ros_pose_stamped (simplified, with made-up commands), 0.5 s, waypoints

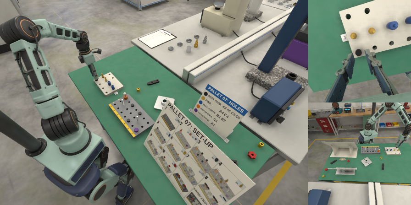R 464 277 930, 0 0 -100, -41 -91 0, 32. Base. Camera -94 -503 1655, 56 31 -77, 47 -88 -2
pose: {position: {x: 0.4638, y: 0.2772, z: 0.9295}, orientation: {x: 0.978, y: -0.208, z: -0.001, w: 0.002}}
gripper: {position: 0.0318}
base: {forward: 0.0000, left: 0.0000, turn_left: 0.000}

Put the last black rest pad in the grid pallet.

pose: {position: {x: 0.4647, y: 0.2805, z: 0.9018}, orientation: {x: 0.978, y: -0.208, z: 0.001, w: -0.003}}
